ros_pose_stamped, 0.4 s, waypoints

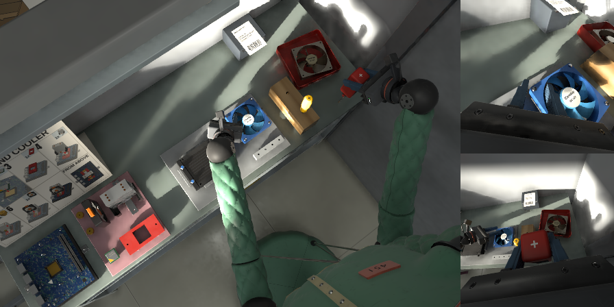R 552 -373 1112, 72 16 -67, 21 -98 -1, 42. L 707 -50 845, 60 -48 -64, -62 -78 0, 34. Base. Camera 330 166 2135, 19 -12 -97, -50 -87 0
right_pose: {position: {x: 0.5518, y: -0.3728, z: 1.1116}, orientation: {x: -0.909, y: -0.097, z: -0.403, w: 0.046}}
right_gripper: {position: 0.0418}
left_pose: {position: {x: 0.7066, y: -0.0504, z: 0.8447}, orientation: {x: 0.855, y: -0.300, z: 0.398, w: 0.139}}
left_gripper: {position: 0.0344}
base: {forward: 0.0000, left: 0.0000, turn_left: 0.000}

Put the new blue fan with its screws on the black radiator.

right_pose: {position: {x: 0.5517, y: -0.3728, z: 1.1122}, orientation: {x: -0.909, y: -0.097, z: -0.404, w: 0.046}}
right_gripper: {position: 0.0315}
left_pose: {position: {x: 0.7067, y: -0.0504, z: 0.8448}, orientation: {x: 0.855, y: -0.300, z: 0.399, w: 0.139}}
left_gripper: {position: 0.0004}
